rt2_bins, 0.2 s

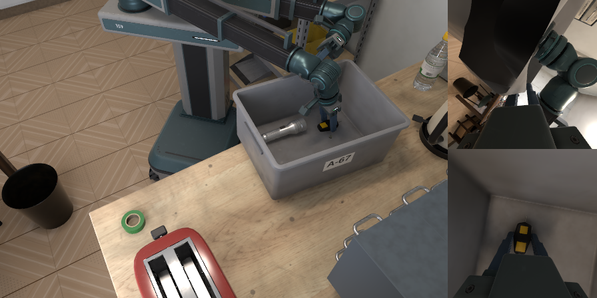R 395 648 23, -20 22 -96, 74 67 0, 38. L 349 544 175, 83 -46 -32, 51 38 77, 17. Camera 1204 554 869, -58 -19 -79, -28 96 -3

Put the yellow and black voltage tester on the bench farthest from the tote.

0 130 128 130 135 130 128 165 128 128 128 128 128 128 254
